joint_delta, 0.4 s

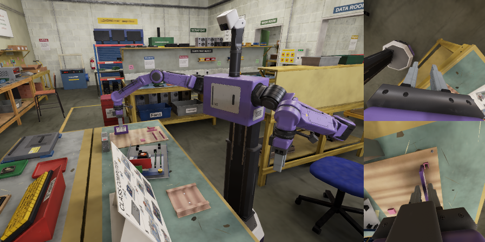R joints 116 45 -18 50 18 -69 -6, 467 -675 74, 0 1 -100, -38 -93 0, 21. L joints 144 115 48 132 -44 -141 -2, 329 420 175, 0 0 -100, 99 17 0, 33. Torso joints 810. Base. Camera 1037 675 599, -62 -71 -34, -75 66 -2

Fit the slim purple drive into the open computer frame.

R479502511497501514494479 L500501500500500500500500 B500500500
